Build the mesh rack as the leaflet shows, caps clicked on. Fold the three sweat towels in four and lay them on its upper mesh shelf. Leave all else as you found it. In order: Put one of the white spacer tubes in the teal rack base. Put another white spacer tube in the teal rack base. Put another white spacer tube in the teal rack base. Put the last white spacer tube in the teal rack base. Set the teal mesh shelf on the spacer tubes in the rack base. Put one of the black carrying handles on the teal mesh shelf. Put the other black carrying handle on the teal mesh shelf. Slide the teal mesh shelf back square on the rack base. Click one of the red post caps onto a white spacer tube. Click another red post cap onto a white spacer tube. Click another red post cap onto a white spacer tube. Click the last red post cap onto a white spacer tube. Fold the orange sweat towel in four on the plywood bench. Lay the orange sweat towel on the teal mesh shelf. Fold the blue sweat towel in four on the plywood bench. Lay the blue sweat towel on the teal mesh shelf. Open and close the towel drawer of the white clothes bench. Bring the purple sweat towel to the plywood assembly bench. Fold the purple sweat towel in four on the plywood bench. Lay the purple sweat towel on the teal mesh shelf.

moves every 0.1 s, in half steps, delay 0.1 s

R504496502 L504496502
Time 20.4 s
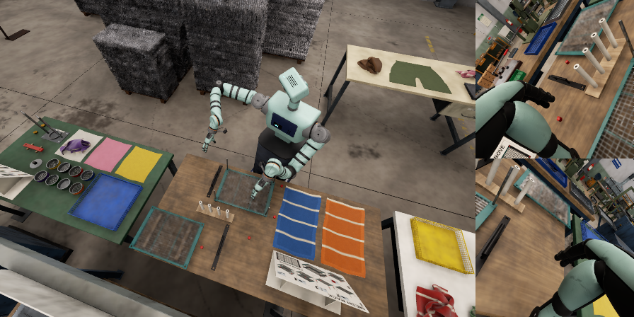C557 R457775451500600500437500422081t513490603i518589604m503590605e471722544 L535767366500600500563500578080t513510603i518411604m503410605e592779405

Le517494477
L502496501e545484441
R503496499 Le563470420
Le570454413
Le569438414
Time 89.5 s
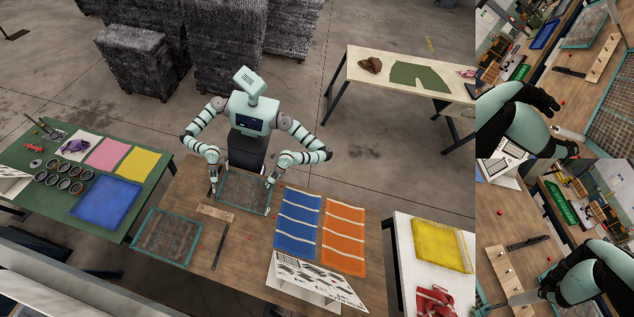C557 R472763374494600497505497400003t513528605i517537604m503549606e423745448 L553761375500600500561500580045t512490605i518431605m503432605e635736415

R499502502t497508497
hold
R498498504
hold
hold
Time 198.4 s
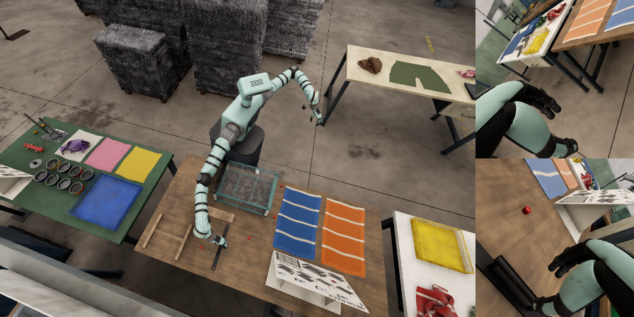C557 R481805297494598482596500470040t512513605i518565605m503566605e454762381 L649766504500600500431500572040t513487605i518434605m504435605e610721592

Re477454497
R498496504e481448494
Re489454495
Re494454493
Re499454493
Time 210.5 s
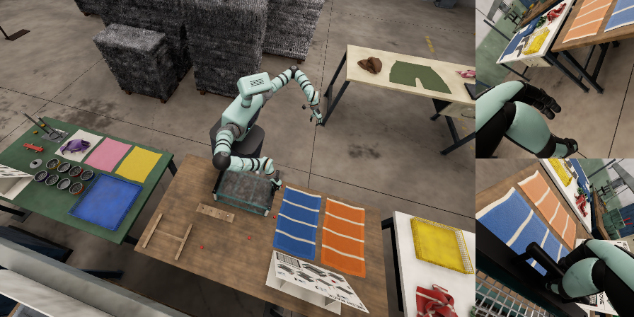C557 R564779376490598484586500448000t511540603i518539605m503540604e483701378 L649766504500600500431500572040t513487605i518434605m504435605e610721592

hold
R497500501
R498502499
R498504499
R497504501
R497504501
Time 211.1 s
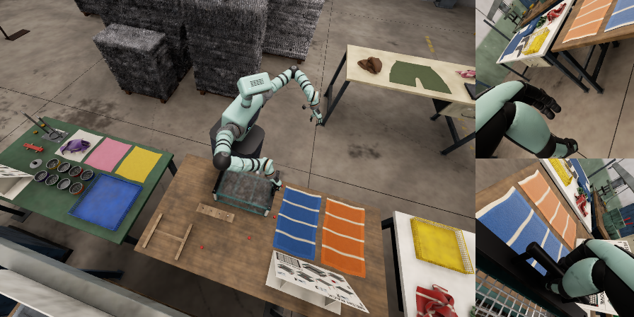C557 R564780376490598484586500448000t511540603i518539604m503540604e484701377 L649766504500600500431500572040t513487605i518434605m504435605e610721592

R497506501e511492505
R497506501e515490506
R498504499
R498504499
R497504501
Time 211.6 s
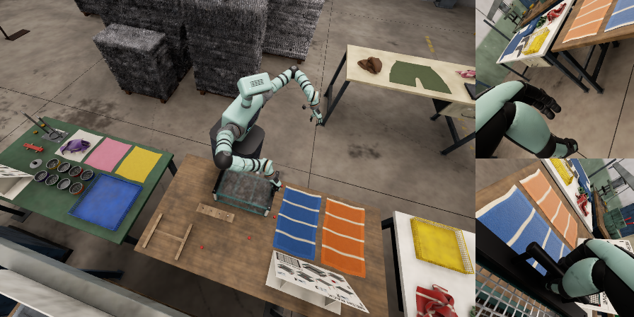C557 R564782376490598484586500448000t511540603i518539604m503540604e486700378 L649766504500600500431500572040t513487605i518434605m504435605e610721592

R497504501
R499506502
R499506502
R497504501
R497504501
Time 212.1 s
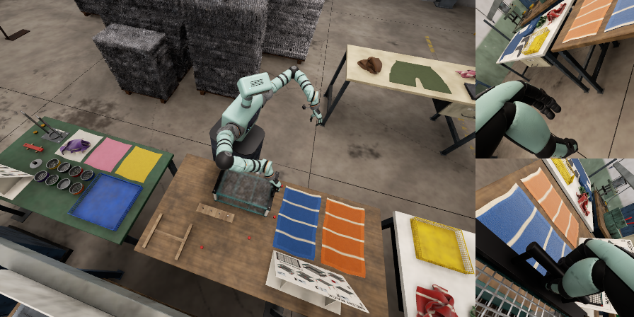C557 R564784376490598484586500448000t511540603i518539604m503540604e487701378 L649766504500600500431500572040t513487605i518434605m504435605e610721592

R497504501
R497502501
R497502501
hold
R497496501
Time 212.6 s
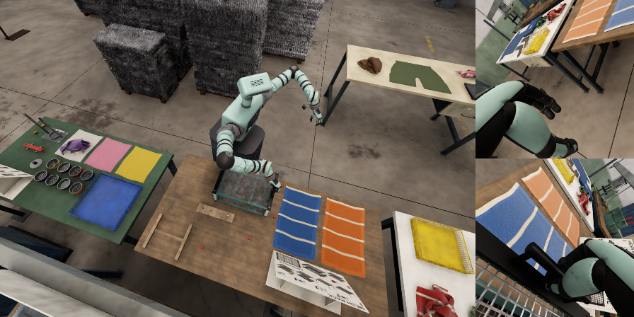C557 R564786376491598484586500448000t511540603i518539604m503540604e488701378 L649766504500600500431500572040t513487605i518434605m504435605e610721592

hold
R500498500
Rt512523487i497481489
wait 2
Rt510522488
Rt509517492i498486493m501493495
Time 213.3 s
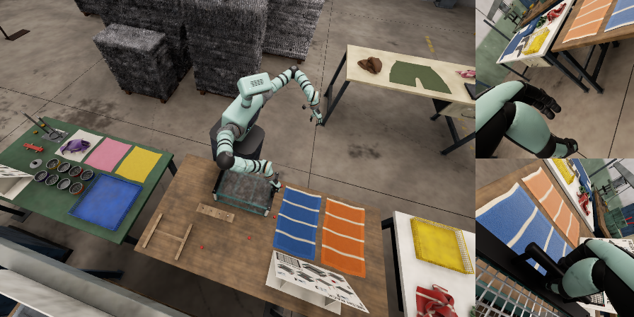C557 R564786376490598484586500448000t511540603i518539604m503540604e488701378 L649766504500600500431500572040t513487605i518434605m504435605e610721592

Rt506504499i499503501m501491489
Rt502477504i499526504m502489474
Rt500459502i497541501m502493467
Rt498457500i498541499m501500467
Rt500470499i496526497m500503480
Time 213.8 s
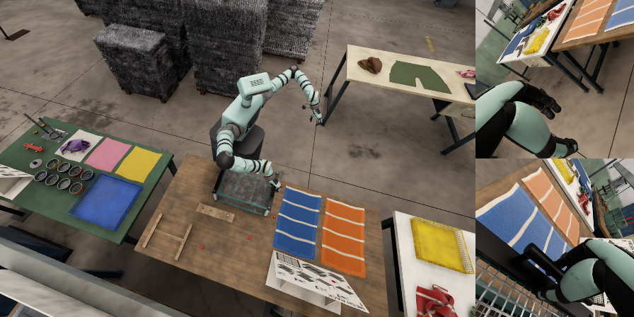C557 R564786376490598484586500448021t512516607i516568608m505531577e488701378 L649766504500600500431500572040t513487605i518434605m504435605e610721592

Rt501481496i497514496m500503492
Rm500502497
Rm500502497
Rm500502497
Rt500499500
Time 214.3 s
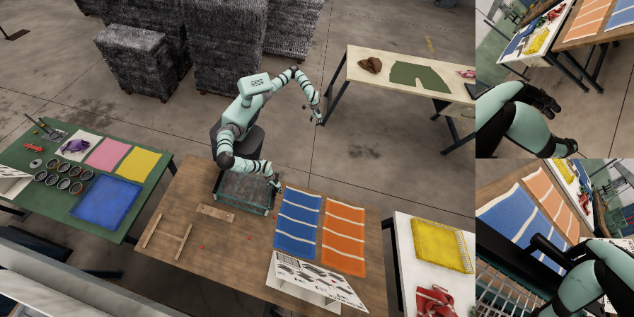C557 R564786376490598484586500448061t513490603i513589604m505537562e488701378 L649766504500600500431500572040t513487605i518434605m504435605e610721592

hold
Rm500501499
R497496501t500502501i500493502m500499500
R497484501t500508502i500487502m500499501
R497470501t500512501i500484501
R497450501t500512501i500488500
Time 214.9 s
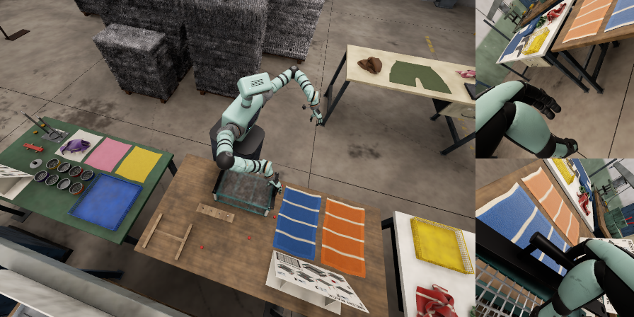C557 R564785376490598484586500448056t513491604i513583605m505537561e487701378 L649766504500600500431500572040t513487605i518434605m504435605e610721592

R497434501t500509500i500496500
R488430493500502500500t500507499i500497500
R474436480501506498500t500502500i500493500
R458450467502508496500t501511500i501483498m500499497
R443472456503510497500t501522498i502476496
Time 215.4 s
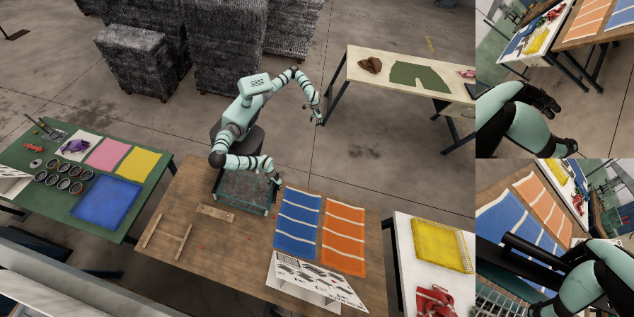C557 R561770374490598485585500447035t513506605i513570605m505537564e476700379 L649766504500600500431500573040t513487605i518434605m504435605e610721592

R434486452504512495500t500501499i500505500m500500498
R432490451504512495500i498511501
R434492452503512497500t499489500i498513500e433564508
R434490452503514497500i499506499m500500498
R433490454502514496500i500500499
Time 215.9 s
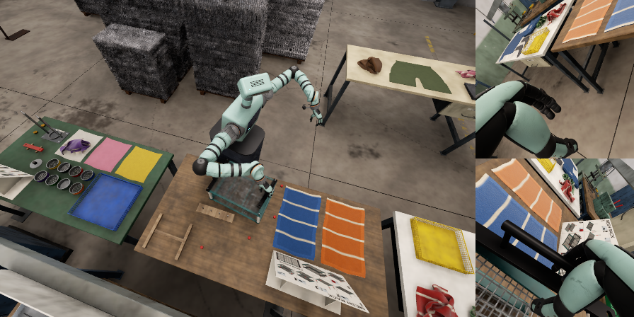C557 R545767360493599490579499438032t513510604i512571606m505537564e454719379 L649766504500600500431500572040t513487605i518434605m504435605e610721592

R435490454502512496500i500498500
R435490453502512496500
R435490454504512495500m501499497
R435490454504512495500m501499496
R437488455502512496500
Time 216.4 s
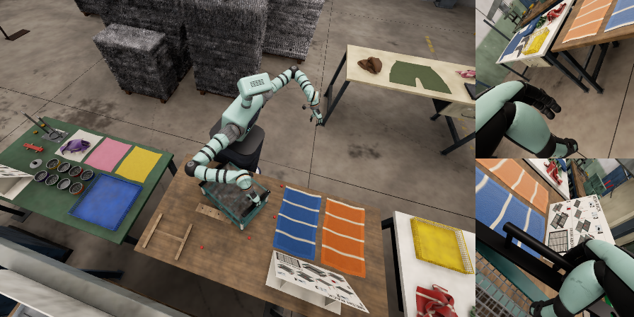C557 R527767346496600496571500429034t512508604i512571605m505537564e441734385 L649766504500600500431500572040t513487605i518434605m504435605e610721592

R437486453502512496500
R437488453502512496500
R437496455502512496500m500499496
R435504459501510498500
R436514462500508500500
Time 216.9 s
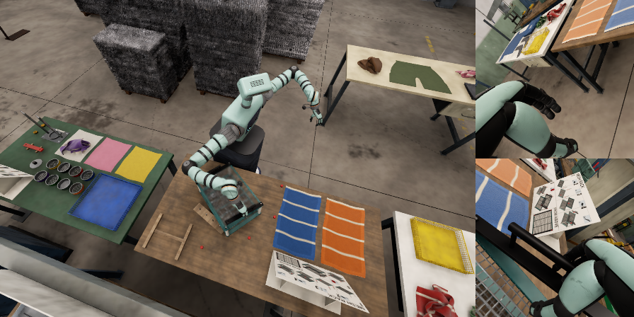C557 R509767333499600500562500422034t512508604i512571605m506537563e435742390 L649766504500600500431500572040t513487605i518434605m504435605e610721592

R439520465498508499500
R440524468498506499500m499500497
R438530467497506501500m499500499
R440534463497506501500
R440536461500506500500
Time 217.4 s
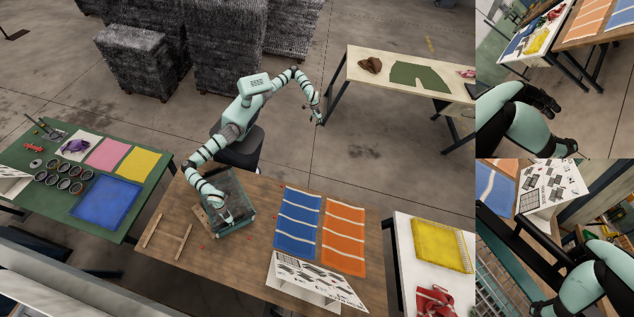C557 R492775322500600500557500418033t512508604i512571605m505536560e432749395 L649766504500600500431500572040t513487605i518434605m504435605e610721592

R440534463500506500500
R441532466m500500501
R441532466499506502500
R441532466499508502500m501500502
R439536465499506502500
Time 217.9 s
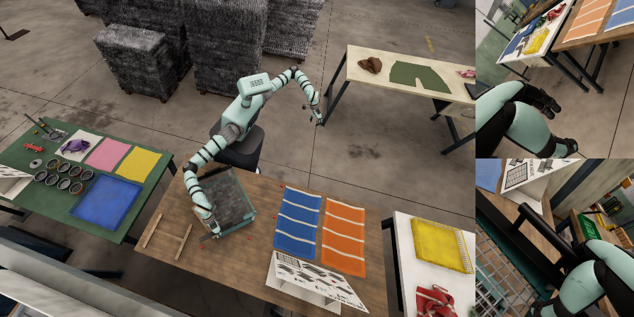C557 R475785311500600500553500415034t513507604i512571605m505536560e433755395 L649766504500600500431500572040t513487605i518434605m504435605e610722592

R432550460497504501500m501501502
R432552456496504498500m500501502
R432548460499506502500i501500500
R440550468498506504500
R451544472
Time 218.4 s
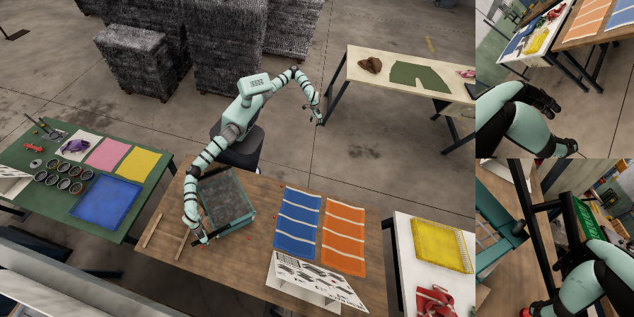C557 R459796300501600501548501412034t513508604i512571605m506537563e438759391 L649766504500600500431500573040t513487605i518434605m504435605e610722592

R470542483497502501500
R490542493497502501500m500499499
R496534498
R497520501
R499506502
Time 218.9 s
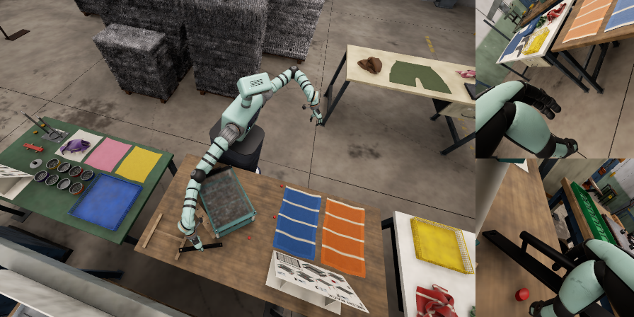C557 R451809296500600500547500412033t513508604i513571605m505537563e445763387 L649766504500600500431500572040t513487605i518434605m504435605e610722592

R499498502
hold
hold
Rt502512500i505489500
Rt501514501i505494502
Rt501514501i505494502
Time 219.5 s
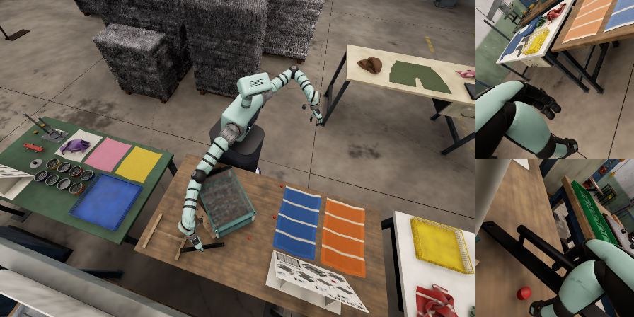C557 R451810296500600500547500411030t513510604i514569605m505536562e445763387 L649766504500600500431500572040t513487605i518434605m504435605e610722592

Rt501513500i502494501
Rt502514499
Rt501510499i500493500
Rt501514497i500494500
Rt501519495
